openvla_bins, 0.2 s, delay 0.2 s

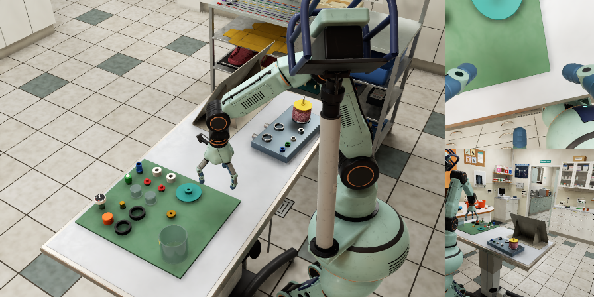R -10 93 1551, 2 75 66, 97 -18 18, 103, tips 0 -60 147, 51 30 147, -51 30 146. Base. Camera 1225, 0 -76 -64

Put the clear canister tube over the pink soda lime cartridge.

102 153 103 128 115 118 185 128 128 128 128 128 128 128 128 128 128 128 128
